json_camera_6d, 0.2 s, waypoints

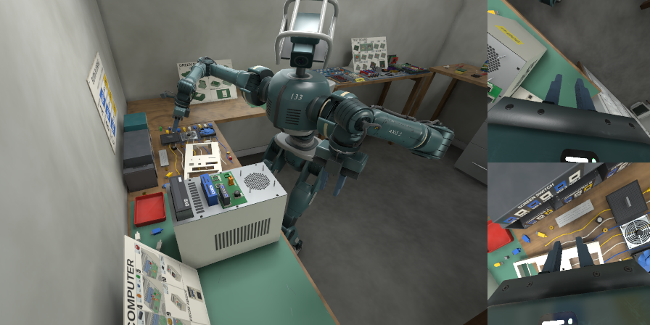R -329 -166 1144, -38 78 51, -10 -58 81, 28. L 229 67 635, -2 79 61, 78 39 -48, 27. Base. Camera 759, 2 -80 -60
{"right": {"position": [-0.329, -0.166, 1.144], "rotation": [-0.921, -0.257, -0.294, -0.098, -0.577, 0.811], "gripper": 0.028}, "left": {"position": [0.229, 0.067, 0.635], "rotation": [0.622, -0.467, 0.629, 0.783, 0.390, -0.484], "gripper": 0.027}, "base": [0.000, 0.000, 0.000]}

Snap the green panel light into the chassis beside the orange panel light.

{"right": {"position": [-0.358, -0.185, 1.189], "rotation": [-0.925, -0.356, -0.132, 0.103, -0.569, 0.816], "gripper": 0.028}, "left": {"position": [0.229, 0.067, 0.635], "rotation": [0.622, -0.467, 0.629, 0.783, 0.389, -0.485], "gripper": 0.027}, "base": [0.000, 0.000, 0.000]}
